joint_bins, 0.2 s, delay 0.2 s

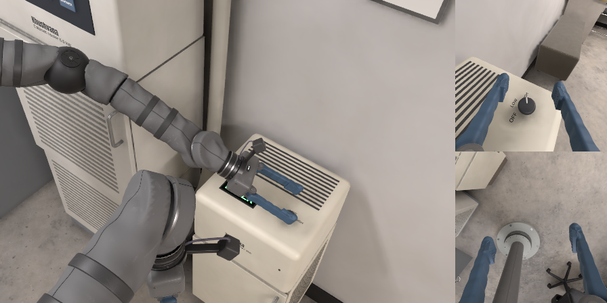R joints 91 33 -82 87 132 -121 87, 582 -168 1020, 0 0 -100, 15 -99 0, 124. L joints 75 16 -110 42 -3 -6 -73, 874 134 853, 84 -32 -44, -36 -93 0, 75. Camera 609 -486 1710, 11 67 -73, 99 -10 6

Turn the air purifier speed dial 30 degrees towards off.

128 128 128 128 128 128 128 255 119 126 141 120 118 132 123 121
